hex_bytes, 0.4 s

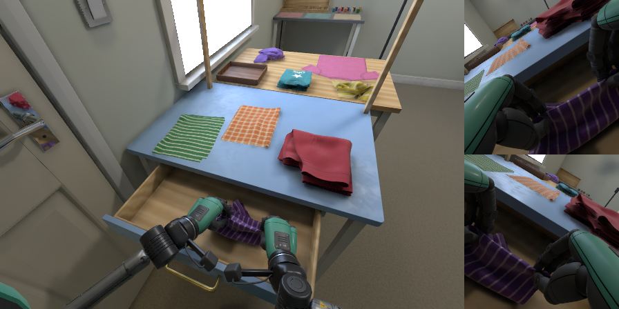R 66 542 251, -13 90 41, 21 -38 90, 0, tips 17 44 122, 21 58 125, 5 56 125, -13 53 122, -28 54 110. L -41 544 295, 32 91 26, -42 38 -82, 0, tips 16 -44 122, 20 -58 125, 4 -57 124, -12 -53 121, -27 -55 109. Base. Head 14 36. Camera 1275, -3 69 72, 100 4 0

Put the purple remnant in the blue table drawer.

77475F8B488C7EB7F4FFF80080080080080080080080080080080080080080080084388C8DC78280580DFFF800800800800800800800800800800800800800800800800800800800800
